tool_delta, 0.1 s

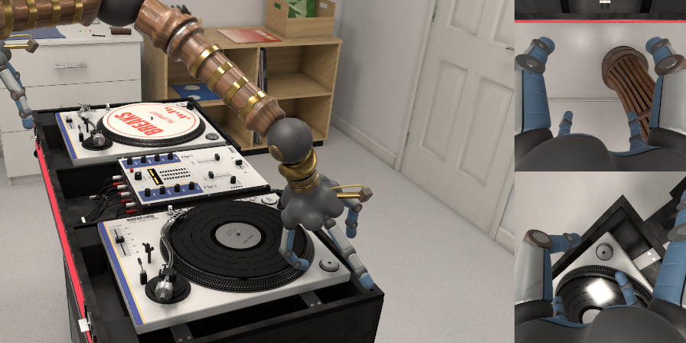R 194 658 964, 37 91 18, -81 42 -42, 99, tips 0 -60 179, 146 0 158, 2 59 179, -146 0 158. L -562 494 1162, 0 100 0, 94 0 -34, 195, tips 0 110 179, 110 0 179, 0 -110 179, -110 0 179. Camera 690, 3 46 89, 100 -8 0

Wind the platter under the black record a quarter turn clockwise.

R512531490501500501511t500500500i500500500m495511501r500500500 L500500500500500500500
